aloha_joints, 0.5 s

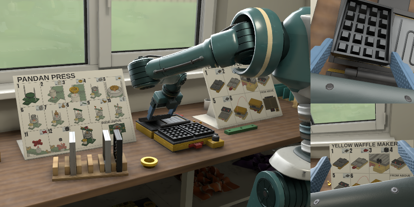R joints 19 76 -23 135 13 -26 -123, 487 -221 393, 89 44 -7, 45 -88 13, 110. L joints 54 53 -73 94 41 -65 -113, 548 325 88, 46 15 -87, 32 -95 0, 92. Torso joints 471. Base. Camera -841 688 563, 93 -23 -29, -23 -97 3
[0.943, 0.932, -1.276, 1.645, 0.719, -1.141, -1.978, 0.84, 0.330, 1.327, -0.395, 2.365, 0.234, -0.451, -2.146, 1.00, 0.471, 0.000, 0.000, 0.000]

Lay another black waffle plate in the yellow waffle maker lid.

[0.901, 0.911, -1.292, 1.604, 0.692, -1.092, -1.965, 0.74, 0.338, 1.324, -0.401, 2.363, 0.238, -0.453, -2.151, 1.00, 0.471, 0.000, 0.000, 0.000]
